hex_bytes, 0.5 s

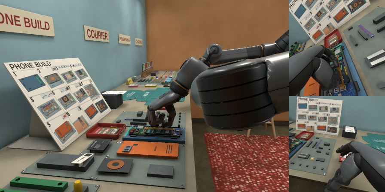R 197 174 941, -18 85 -50, -94 0 33, 96, tips 17 -13 122, 29 106 123, 6 107 125, -18 107 121. L 46 256 662, 0 100 0, 100 0 -2, 0, tips 17 -35 108, 25 -58 109, 6 -43 72, -13 -40 64. Base. Camera 1083, -1 21 98, 100 3 0

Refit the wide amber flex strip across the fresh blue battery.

8008008008008008000008008008008008008008008008008008008008027D48EB800800800FED800800800800800800800800800800800800800800800
